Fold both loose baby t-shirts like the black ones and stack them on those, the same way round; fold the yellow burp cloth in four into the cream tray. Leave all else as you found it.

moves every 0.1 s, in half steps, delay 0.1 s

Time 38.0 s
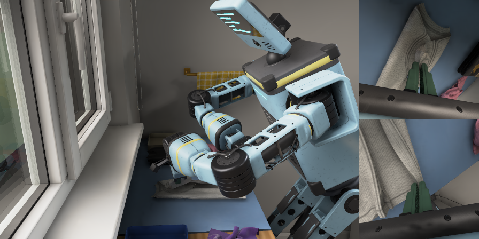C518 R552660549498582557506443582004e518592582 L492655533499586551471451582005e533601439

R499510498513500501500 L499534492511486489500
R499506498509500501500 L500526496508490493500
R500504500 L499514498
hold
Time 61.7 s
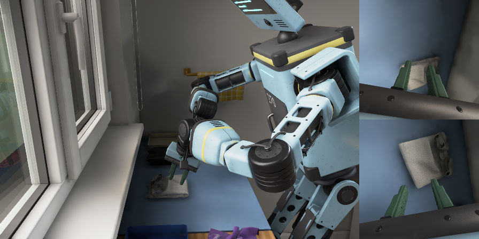C518 R504639551467594488406467507046e527591634 L492637504474593527409467527030e550586427

Re532562490
Re534562487
R500500500e536560482
Re537558479
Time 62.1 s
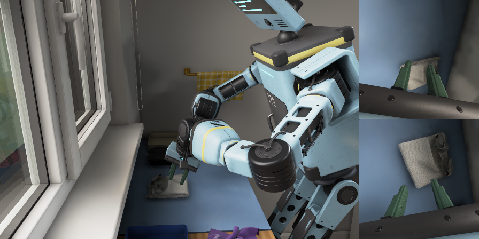C518 R504639551467593488406467507046e534605632 L492637504474593527409467527030e550586427

Re536550478
hold
hold
R500502500502500499500
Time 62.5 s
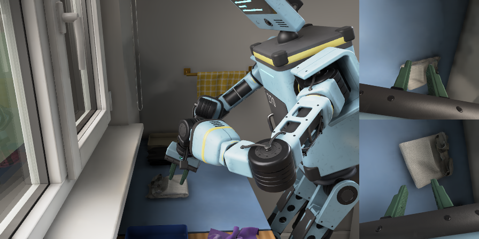C518 R504639551466593488406467507046e539611629 L492637504474593527409467527030e550586427

R500512496503500497500
R498522490504498494500
R497534482509494490500
R496544478513492489500
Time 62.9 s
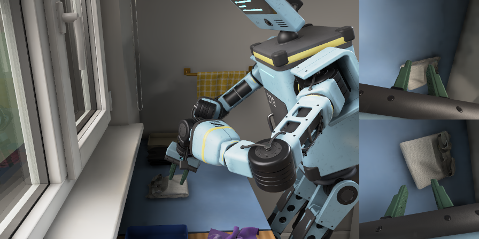C518 R504643550470595490405470505046e538611626 L492637504474593527409467527030e550586427

R497548475513494489500
R498546477511494489500
R497536482509494490500
R498526488506496493500
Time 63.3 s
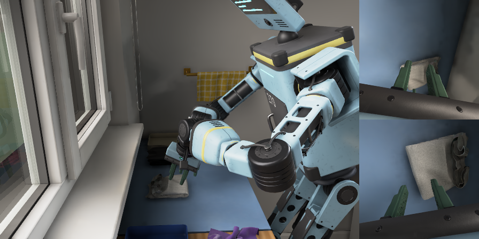C518 R503653544478598498402478497046e537612617 L492637504474593527409467527030e550586427

R499514492503498497500
hold
hold
hold
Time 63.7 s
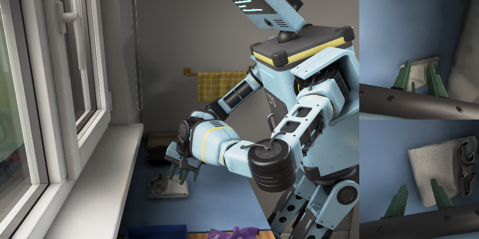C518 R503655543481598500402481496046e537612616 L492637504474593527409467527030e550586427

R496506500
R493512498500498500500
R491518499499496498500
R489522500
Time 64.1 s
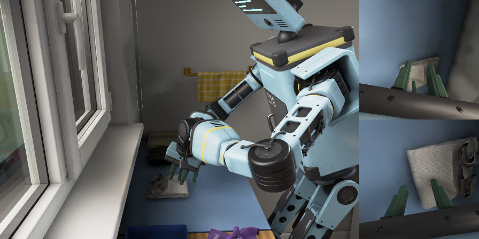C518 R501658543481598500402481494046e537612615 L492637504474593527409467527030e550586427

R491526499
R496526500500498500500
R498522501
R500516500
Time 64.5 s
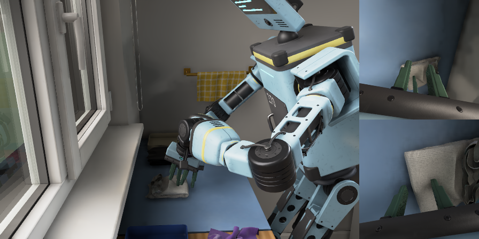C518 R500663543482598499402482493046e538613615 L492637504474593527409467527030e550586427

R500508500
hold
hold
R500502500
R500504500
